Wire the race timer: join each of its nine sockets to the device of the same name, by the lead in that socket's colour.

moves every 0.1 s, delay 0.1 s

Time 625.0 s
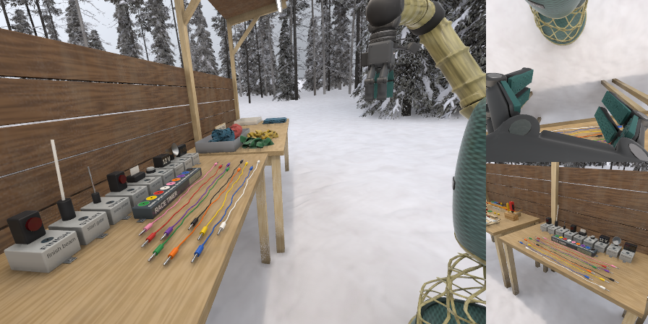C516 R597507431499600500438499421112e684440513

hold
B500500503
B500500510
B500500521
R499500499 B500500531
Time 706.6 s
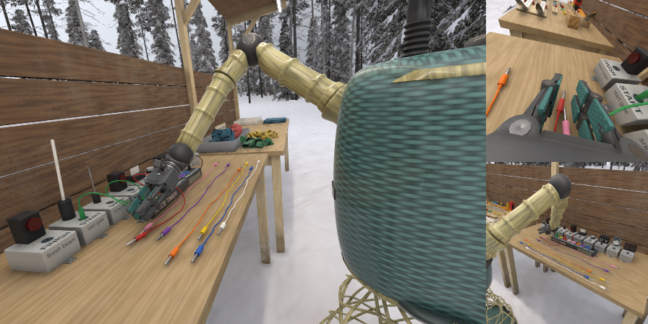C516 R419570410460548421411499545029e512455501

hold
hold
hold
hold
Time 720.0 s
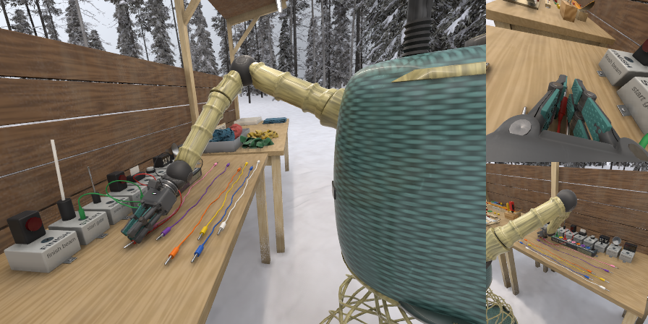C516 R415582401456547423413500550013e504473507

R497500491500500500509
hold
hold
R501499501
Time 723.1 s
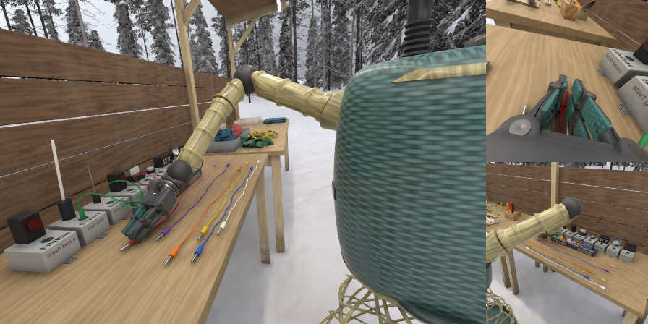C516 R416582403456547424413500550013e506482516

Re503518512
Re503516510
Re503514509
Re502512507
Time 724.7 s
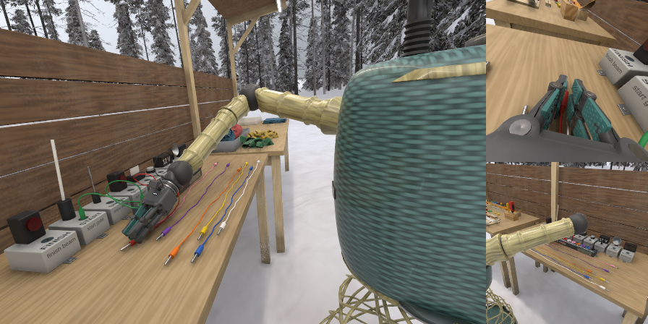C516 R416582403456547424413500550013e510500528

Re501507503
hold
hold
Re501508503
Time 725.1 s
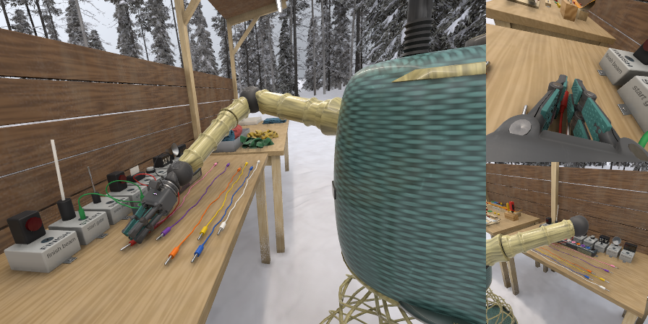C516 R416582403456547424413500550013e510502529

hold
Re502510505
hold
R500497499501499500500
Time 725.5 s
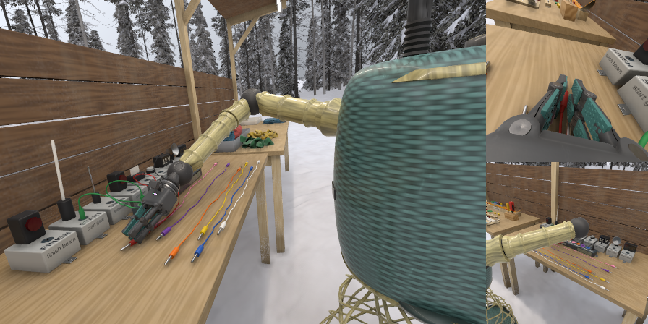C516 R416582403456547424413500550013e511505530

R499487498505499499500e497470488
R497476497510499499500e496444477
R497471496515498500500e496429466
R496471496517497501500e497425458
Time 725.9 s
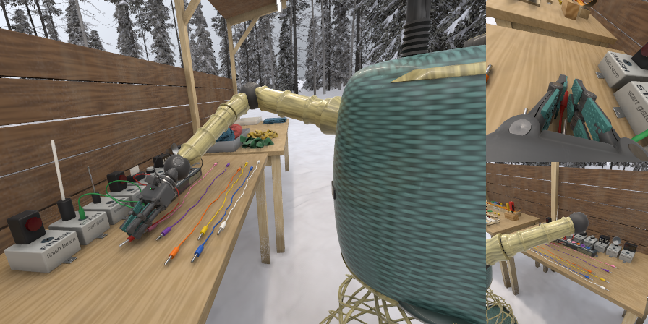C516 R415577402457552426413497549013e510494526

R495471497518496501500e500427453
R495471496519495501500e502436453
R494470495519494500500
R494470495519493500500
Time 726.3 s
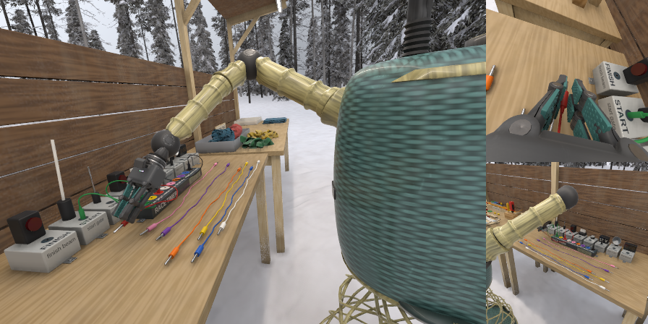C516 R414564400460569440410483540013e510464508

R495471494518492500500
R494471494517492500500
R493470494517491500500e502476468
R492471494517491500500e500481470
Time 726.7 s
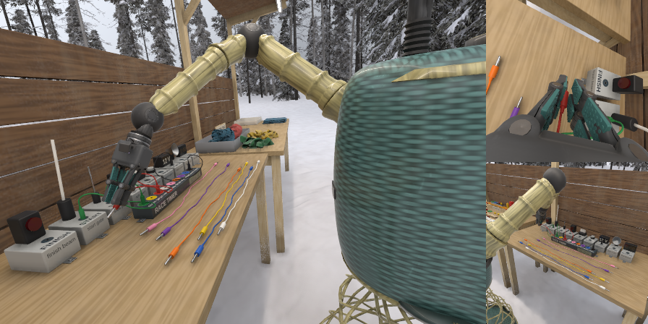C516 R411551398466583456406474524013e512448492

R490473494517490500500e498486471
R488473494516489500500
R486475494515489500500
R483476493515489500500
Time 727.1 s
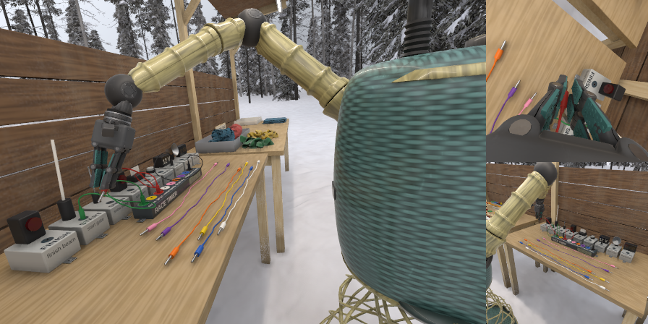C516 R407539396471592474404470502013e512441479

R480480493515489500500
R476483493515488500500e485503469
R474488493514487501500e482507470
R472492494514487501500e481510468
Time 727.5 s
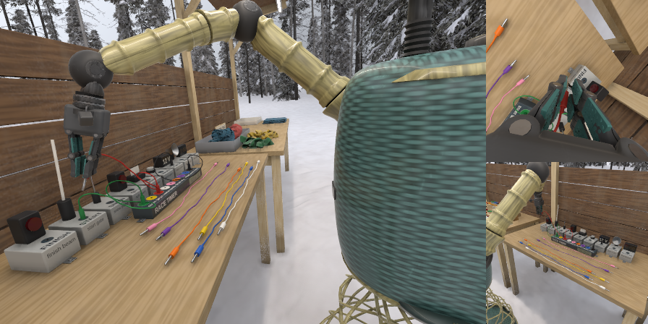C516 R398529393474596490406473479013e507441466

R471497493514487501500e481512468
R470500493514487502500e481514468
R470506494514487502500
R471512495513487502500
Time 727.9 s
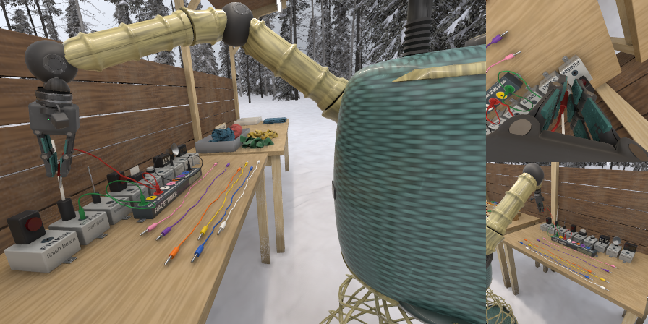C516 R385527390474596505413479455013e498446452

R474519494513486502500e481521476
R479526495514486502500e482522480
R484533495514487502500e486519480
R490536495513488502500e489515480
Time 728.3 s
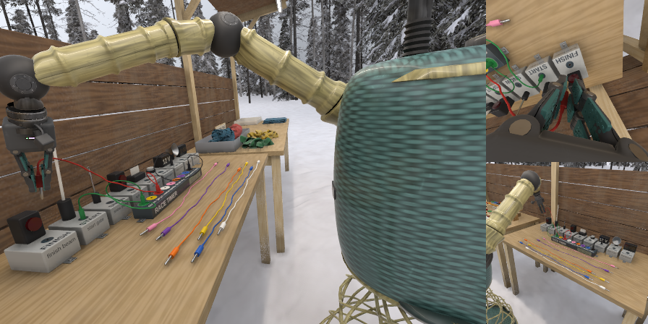C516 R374535388469593519425489435013e490455440

R495536496511490501500e492512483
R499535498508492501500e493511488
R500530499e494510494
R500522500501499500500
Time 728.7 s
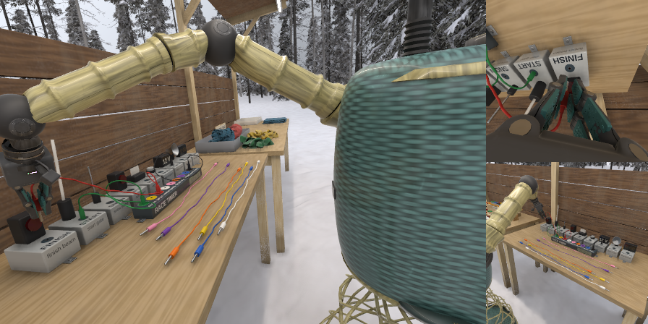C516 R371550386464589529436499423013e486461433

R500510500
hold
hold
hold
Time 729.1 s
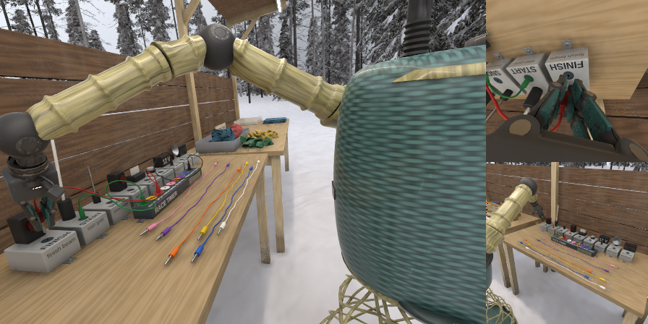C516 R371556386464588530437500422013e485464432

R500507501
R499513501
R499513501
R500510500
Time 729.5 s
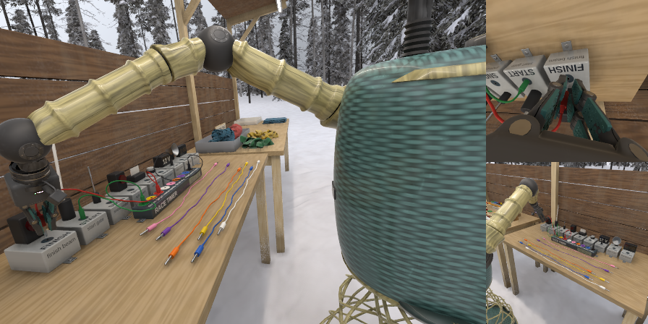C516 R371560386464588530437500422013e484465432

R500508500
R500507500
R500505500
hold
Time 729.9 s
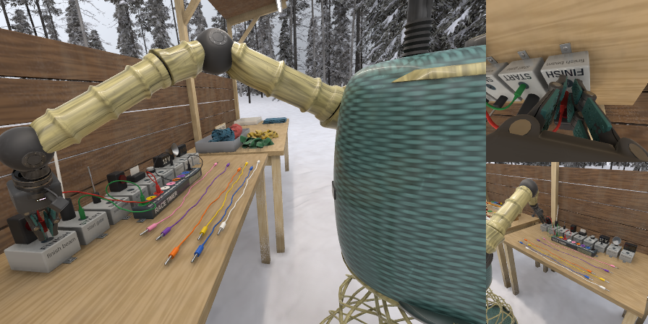C516 R371563386464588530437500422013e484466431

hold
R501503500496500495500e494510513
R501507500492500490500
R500510500489500488500
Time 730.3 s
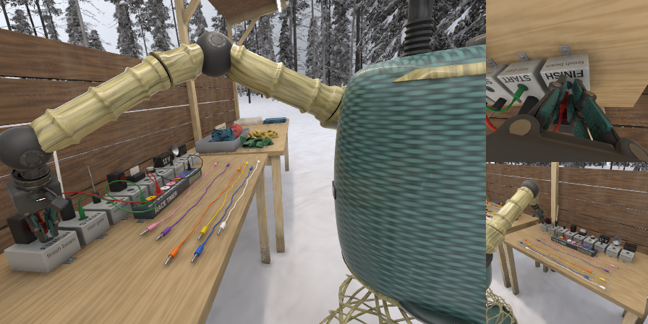C516 R371564386468591526437500422013e483468433

R501511499489500487500
R501511499490500487500
R500515500490500487500
R500518500493500491500
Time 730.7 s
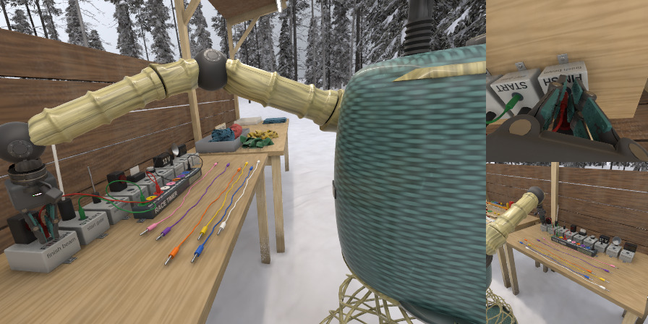C516 R370566386484598513437500423013e478477440

R501518499
R502516498
hold
hold
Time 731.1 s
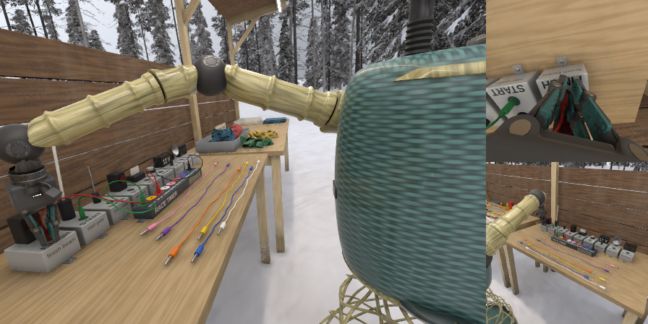C516 R370568386487599510437500423013e476481441

R501507499
R501499499e499505504
R501497499
hold
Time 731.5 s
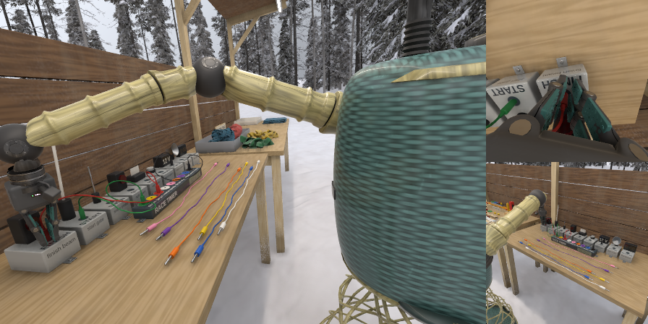C516 R370568386489599510437500423013e476482442

hold
R502497499500500500512
hold
R501497499
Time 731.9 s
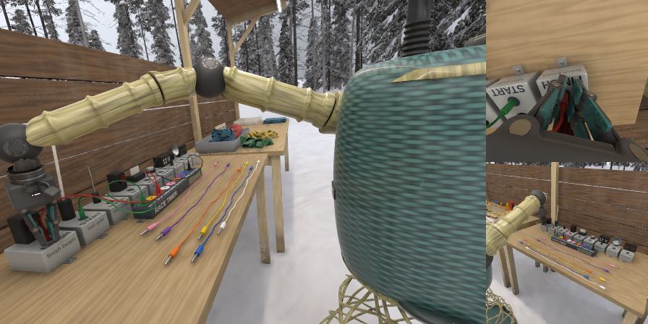C516 R370567386489599509437500422021e476482442

hold
hold
hold
hold
R504489497500500500505
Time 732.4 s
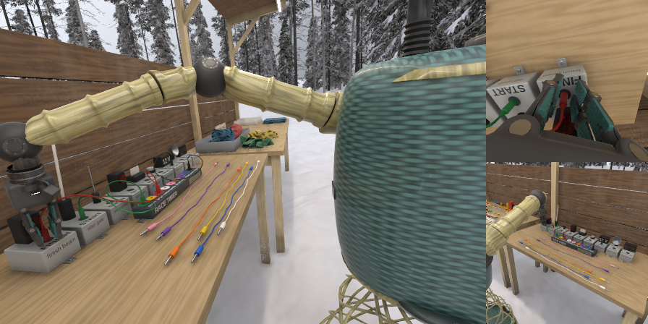C516 R371567386489599509437500422025e476482442

R507477494499500500500
R510468493494500499500
R511467494489499497500e506490522
R511467497485499496500e507494532
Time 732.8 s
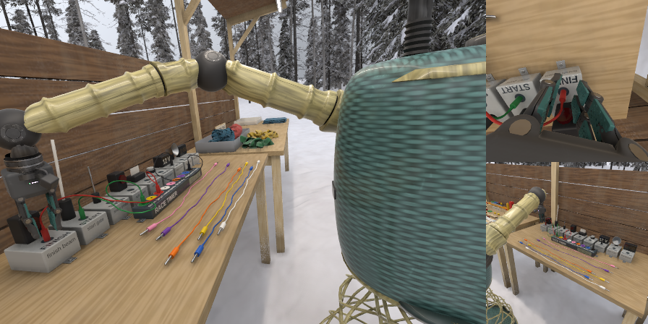C516 R373558384490599505437498422030e479477443

R515470497482499495500e507497537
R520472496481499495500e508499542
R524475497481500495500
R527481499481502495500
